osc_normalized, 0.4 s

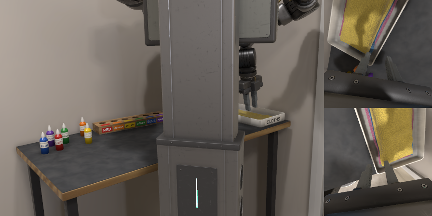R 484 -78 85, 16 -10 -98, 78 -60 19, 30. L 575 76 85, 18 -11 -98, -91 36 -21, 38. Base. Camera -963 -195 425, 92 33 -23, 32 -94 -4

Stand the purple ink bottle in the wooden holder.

[-0.040, -0.025, 0.009, 0.041, 0.028, -0.052, 0.45, -0.097, 0.044, 0.012, -0.052, 0.038, 0.370, 0.31, 0.000, 0.000, 0.000]
